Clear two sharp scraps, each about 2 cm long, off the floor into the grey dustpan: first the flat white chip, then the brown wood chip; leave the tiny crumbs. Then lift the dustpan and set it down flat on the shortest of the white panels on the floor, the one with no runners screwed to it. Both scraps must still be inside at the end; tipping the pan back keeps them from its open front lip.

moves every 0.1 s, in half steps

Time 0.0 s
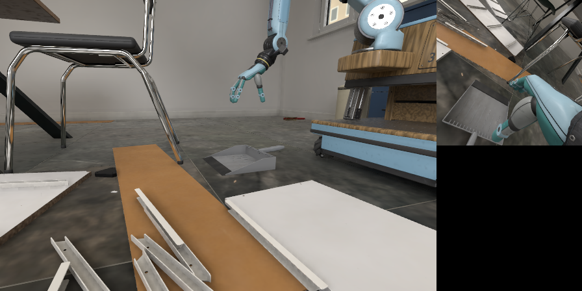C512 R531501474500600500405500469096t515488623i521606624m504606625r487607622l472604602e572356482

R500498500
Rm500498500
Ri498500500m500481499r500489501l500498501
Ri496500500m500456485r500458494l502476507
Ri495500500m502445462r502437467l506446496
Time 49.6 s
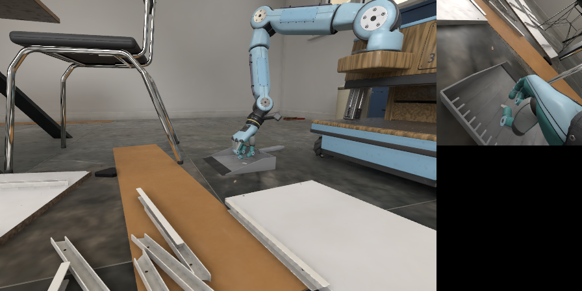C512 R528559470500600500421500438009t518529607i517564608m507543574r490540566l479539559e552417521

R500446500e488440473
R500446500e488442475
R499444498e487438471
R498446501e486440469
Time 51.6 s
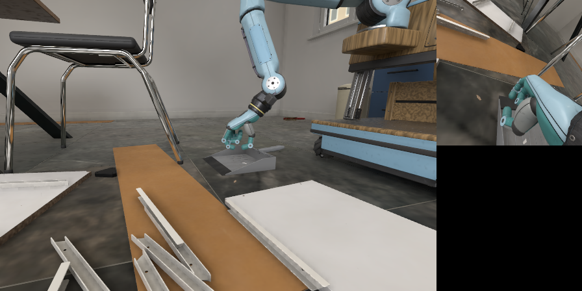C512 R518543434500600500400500509009t518529607i517564608m507543574r490540566l479539559e531404467

R485516433500550500500
R489530449500540500500
R492542462500532500500
R497546475502524499500
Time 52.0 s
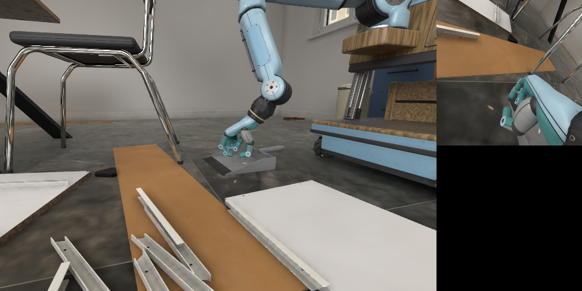C512 R515548424500600500406500535009t518529607i517564608m507543574r490540566l479539559e529411456

R498540488500518500500
R498526494500510500500
hold
hold
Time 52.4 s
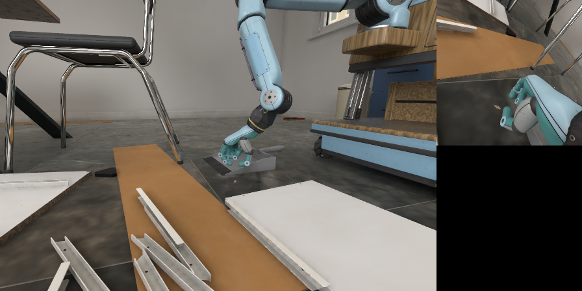C512 R515554422501600500409500542009t518529607i517564608m507543574r490540566l479539559e529416453

R500498500
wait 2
R500514500
R499532498
R501548497
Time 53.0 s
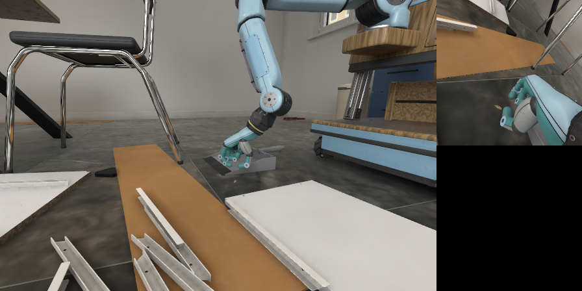C512 R515556422500600500409500542009t518529607i517564608m507543574r490540566l479539559e529419452

R501552497501498502500e500554494
R500550500e500550496
R500542500e502548499
R500532500500500500500
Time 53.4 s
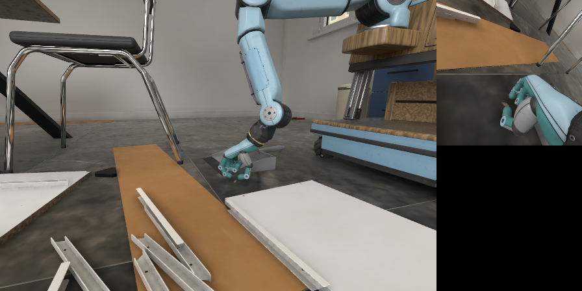C512 R515565422500600500409500541009t518529607i517564608m507543574r490540566l479539559e529427451

R500522500
hold
R499504498
hold
hold
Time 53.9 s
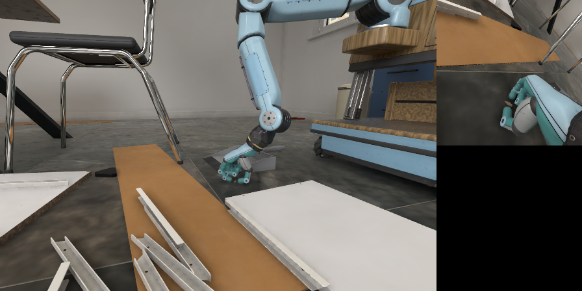C512 R515567422500600500409500542009t517529606i518564607m507543574r490540566l479539559e529430451

Rt500502500i500499501
Rt500505500i500496501
R502502499
Ri500496500
Rt500502500i500495500
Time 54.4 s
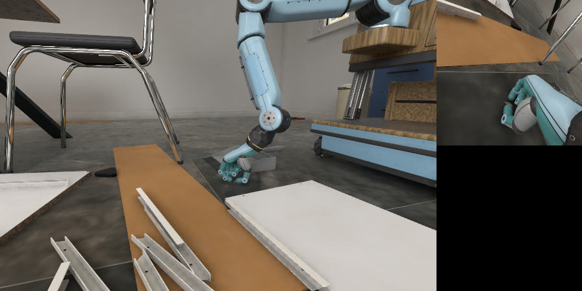C512 R515567422500600500409500542003t517534606i518561607m507543574r490540566l479539559e529430451

hold
Rt500502500i500496501
Rt500502500i500496501
Rt500502500i500496501
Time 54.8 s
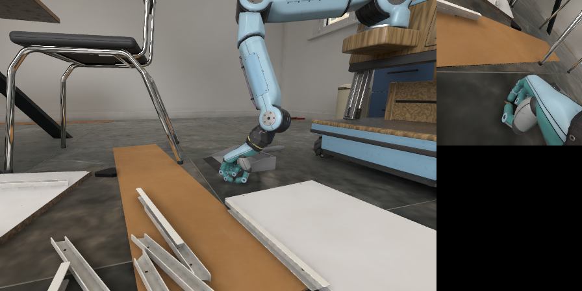C512 R514567422500600501409499542000t517536606i518557608m507543574r490540566l479539559e529430451

Rt500503500i501495500
Rt500503500i501495500
Rt500498500i500499500
Rt501501498i500498498m500500499r500500499l500500499
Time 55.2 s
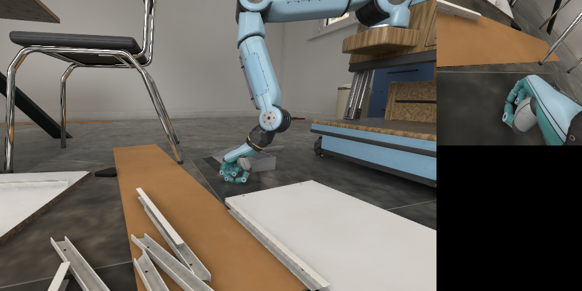C512 R515567422500600500409500542000t517536607i519555608m507543574r490540566l479539559e529430451

Rm500500497r500500497l500500497
Rt500503498i500497499
R502494499t500503499m500500497r500500497
R502486499m500500497r500500497l500500498
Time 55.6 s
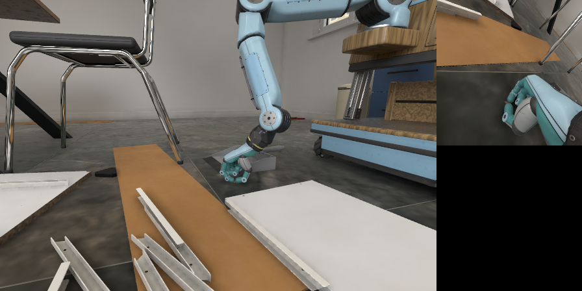C512 R515567422500600500409500541000t517537606i519555607m507543571r490540563l479539556e529430451

R502480499m500500497l500501498
R500474500m500500497r500501498
R500472500t500502499i500498499l500501499
R500470500
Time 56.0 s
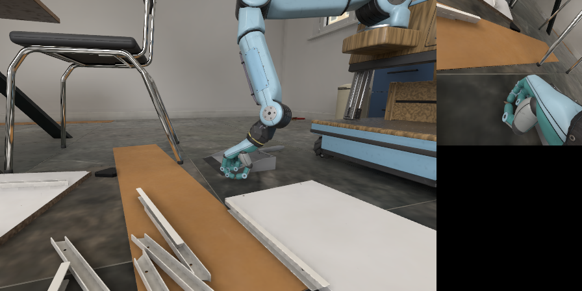C512 R515563422500600500409500541000t517537606i519554607m507543568r490541560l478541554e529426451

R500470500
R500472500
R500480500
hold
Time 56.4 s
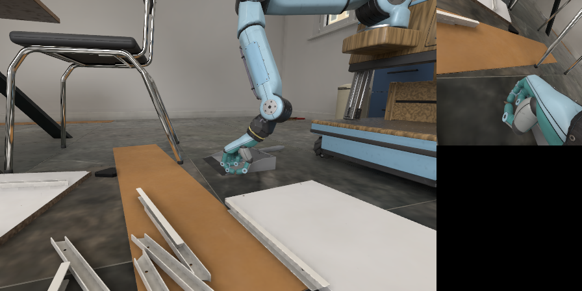C512 R515560422500600500409500541000t517537606i519554607m507543567r490541560l478541554e529422452

hold
hold
hold
R500484500500502500500
R501470502500506500500
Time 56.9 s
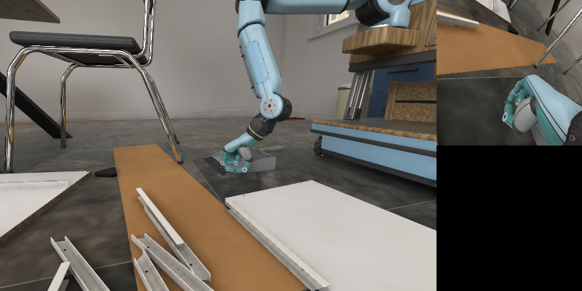C512 R515558422500600500409500542000t517537606i519554607m507543567r490541560l478541554e529422452

R501452508500510500500
R503442520500512500500e502452523
R505438543500516500500
R508440567500520500500
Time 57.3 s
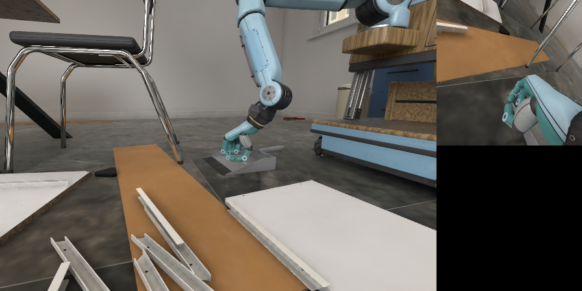C512 R515549426500600500413500549000t517537606i519554607m507543567r490541560l478541554e529414455

R511452592500528500500
R512466611500534500500
R515480620500534500500e510480584
R516488627500532500500e512486589
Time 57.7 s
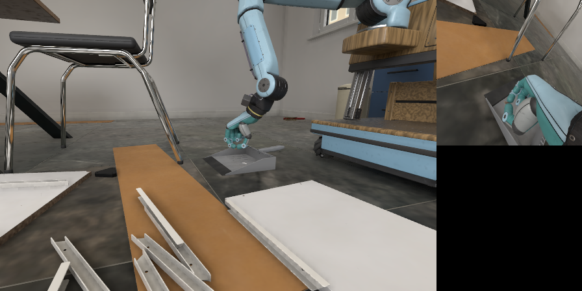C512 R518544444500600500423500564000t517537606i519554607m507543567r490541560l478541554e531407466

R516496628500528500500e516488592
R514496629500528500500e519488589
R516498628502526499500e522492586
R515500625502526499500
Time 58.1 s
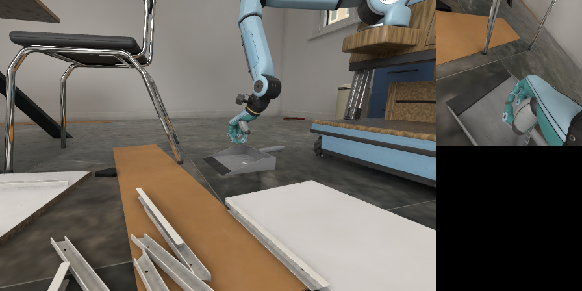C512 R521544466500600500434500575000t517537606i519554607m507543567r490541560l478541554e534405482

R516512616500528500500
R513524602500528500500
R511544579500524500500
R508560555500518500500
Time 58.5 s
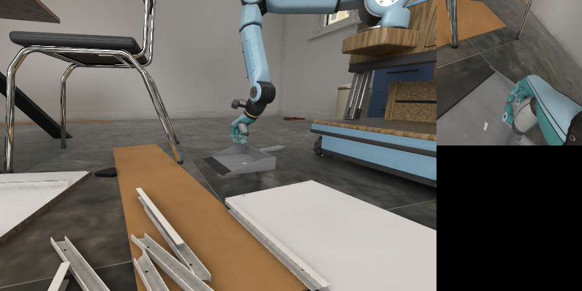C512 R523549482500600500446500584000t517537606i519554607m507543567r490541560l478541554e537407492

R503566531501514502500e499568520
R501566515501510502500
R501560504500508500500
R500550500502506499500
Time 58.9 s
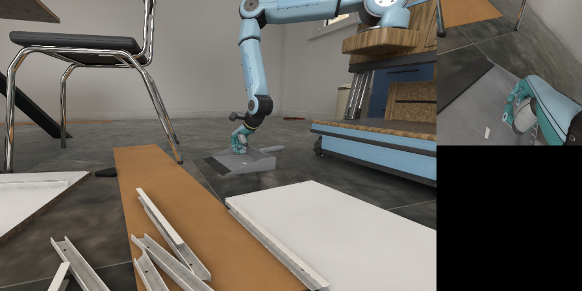C512 R523560485500600500452500587000t517537606i519554607m507543567r490541560l478541554e537418495

R500540500502506499500
R500530500
R502520499
R500508500
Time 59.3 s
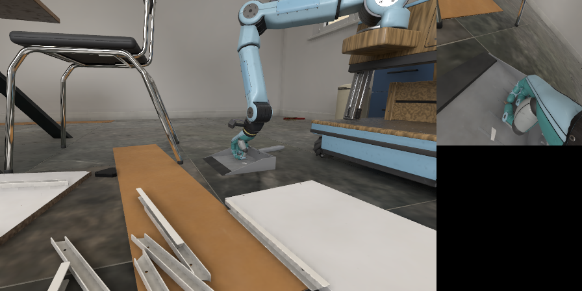C512 R523565485501600500453500589000t517537606i519554607m507543567r490541560l478541554e536424493

hold
hold
hold
Rt500501500i500499500
Rt501500500i500499500
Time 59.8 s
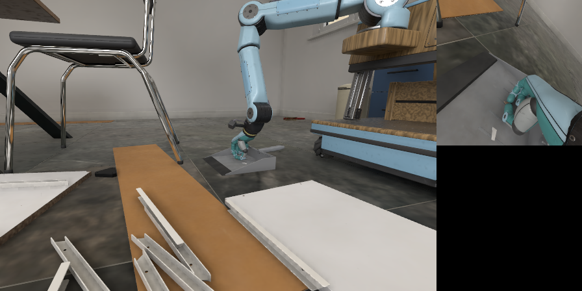C512 R523566485501600501453500588000t517537606i519554608m507543567r490541560l478541554e536425493

Rt500499500i500501500
hold
Rt500498500i500503500
Rt500495501i499507500m500500502r500500502l500499502
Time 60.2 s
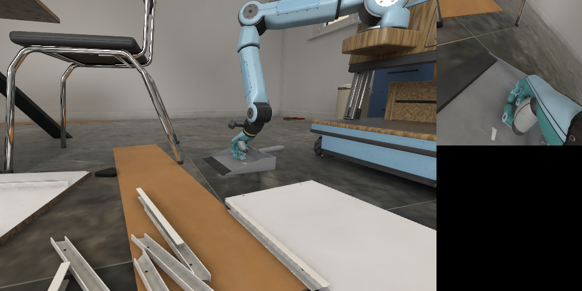C512 R523566485501600501453500588000t518535606i519556608m507543567r490541560l478541554e536425493

Rt500493501i499508500m500500505l500499504
Rt500495501m499500506
Rt500498500r500500502l501499503
Rl500500501
Rr500500502l500500501
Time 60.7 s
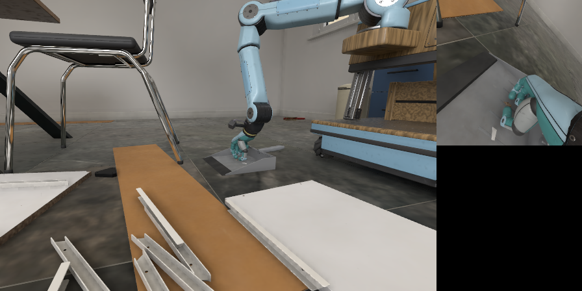C512 R523566485501600501453500588009t518530607i518564608m506543574r490541564l478539559e536425493

Rm500500501r499500502l500500501
hold
Rr500500502
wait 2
R500480500499502503500
R500458500499504503500
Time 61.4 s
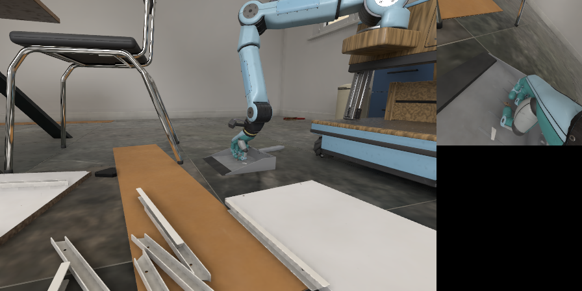C512 R523564485500600500454500589009t518530607i518564608m506543574r490541566l478539560e536424493

R500432500497506503500e508440516
R501412502498506505500e512420521
R511396502496508506500e517408523
R526390501496510508500
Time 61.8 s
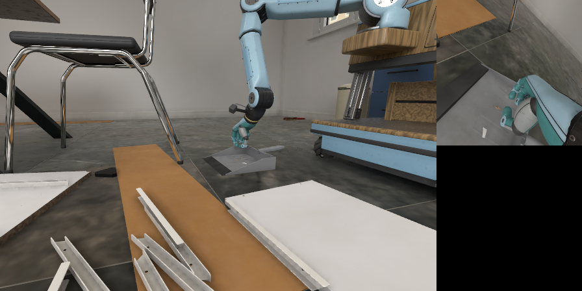C512 R524550485497600499458500591009t518530607i518564608m506543574r490541566l478539560e538413496

R553404504496512508500
R578430503496510508500e523450532
R594460505498510507500e518484536
R594480505498508505500e514510531
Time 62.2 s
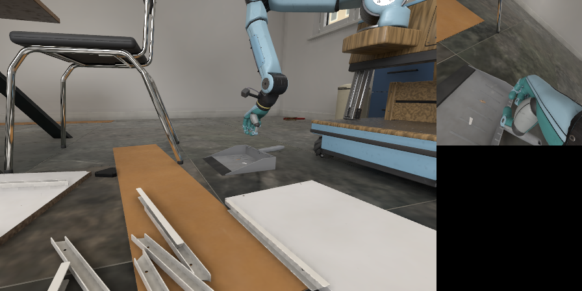C512 R536539485493600497463500593009t518530607i518564608m506543574r490541566l478539560e541402501

R584492502498506505500e508520527
R572496503498506505500e506524521
R558498502e506526521
R546498502e502522516
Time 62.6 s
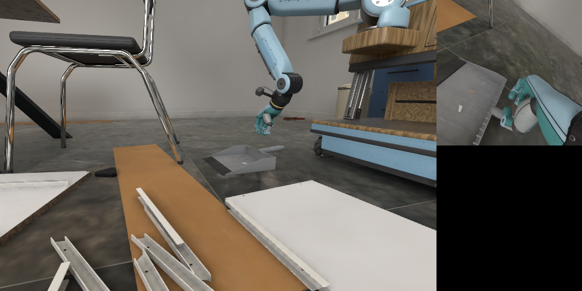C512 R548539486490599496466500594009t518530607i518564608m506543574r490541566l478539560e543406505

R529496502
hold
hold
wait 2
Rt500498508i502495502m500498503r499499504l501500504
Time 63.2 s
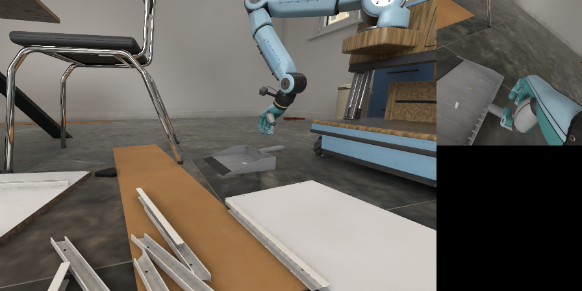C512 R551538486490599496466500594009t518530607i518564608m506543574r490541566l478539560e543407506

Rm500502507l501501505
Rt500497507i502495501m499502507r500499504l501500505
Rt499497505i501499502m499503507r500498503l501500504
Rt499497504m499504507r500498503l501499503
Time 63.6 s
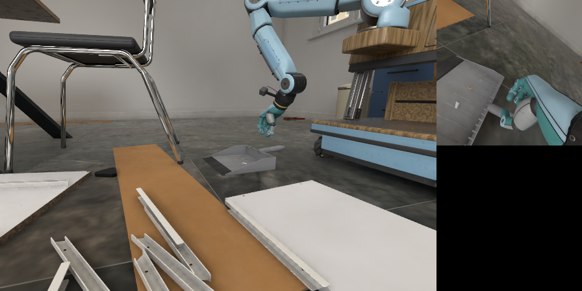C512 R551538486490599496466500594010t517526616i520559610m505544582r490539571l479539565e543407506

Rt499497504i501501503m500504507r500498503l501499503
Rt499498503i500501503m500504507r500498503l501499503
Rt499498503i500502503m500505507r500498503l501499503
Rt500498502i500502503m500505507r500498503l501499503
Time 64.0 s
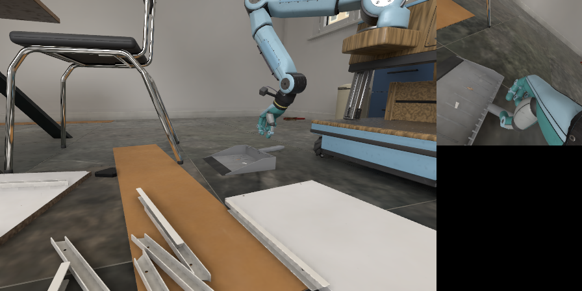C512 R551538486490599496466500594017t516523620i521561614m505550591r490537576l480538569e543407506

Rt500497502i500503503m500506507r500498503l501499503
Ri500503503m500506507r501499503l501500503
Rt499497502i500503503m500507506r501499503l501500503
Rt499496502i500503502m500507506r500499503l501500503
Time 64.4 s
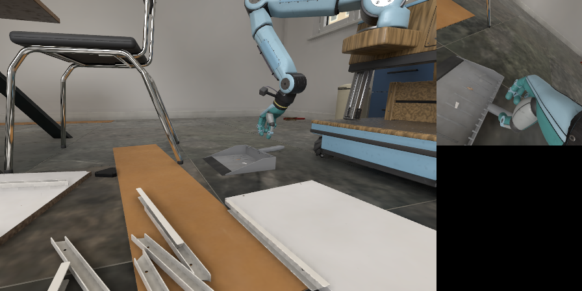C512 R551538486490599496466500594026t516520623i521564618m505557600r491535580l480537573e543407506

Rt499496502i500503503m500505505r500499503l501500503
R502510499i500503502m500503504r500499504l501500503
R502534499i500503502m500502504r500499504l500500503
R501554497i500504502m500502504r500499504l500500503
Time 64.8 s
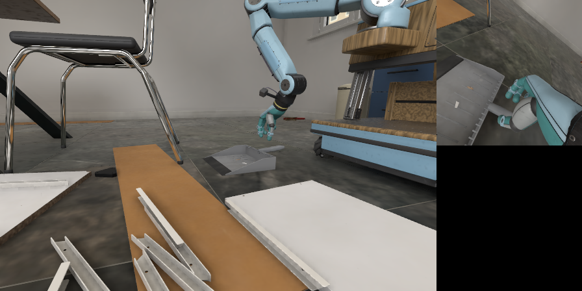C512 R551541486490599496466500594034t515516625i521568621m505563606r491534585l481536577e543410506

R502564499m500502504r500500504l500500503
R502562499i500504502m499502504r500500504l500500503
R500552500i500503502m499502503r500500504l500500503
R500534500i500503502m500502503r500500504l500500503
